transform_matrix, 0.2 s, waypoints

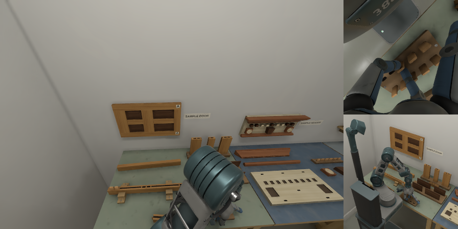R 259 -81 45, 0 0 -100, 100 0 0, 5, tips 0 -13 158, 124 0 138, 0 11 159, -124 0 138. Base. Camera 30 158 785, 85 -5 -52, -5 -100 0
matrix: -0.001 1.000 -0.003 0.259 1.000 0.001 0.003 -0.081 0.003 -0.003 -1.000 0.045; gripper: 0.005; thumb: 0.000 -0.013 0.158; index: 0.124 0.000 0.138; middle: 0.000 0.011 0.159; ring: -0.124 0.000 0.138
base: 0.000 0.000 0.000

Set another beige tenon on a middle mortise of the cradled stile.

matrix: 0.003 1.000 0.000 0.258 1.000 -0.003 -0.005 -0.081 -0.005 0.000 -1.000 0.046; gripper: 0.000; thumb: 0.000 0.023 0.127; index: 0.117 0.000 0.145; middle: 0.000 -0.040 0.102; ring: -0.117 0.000 0.144
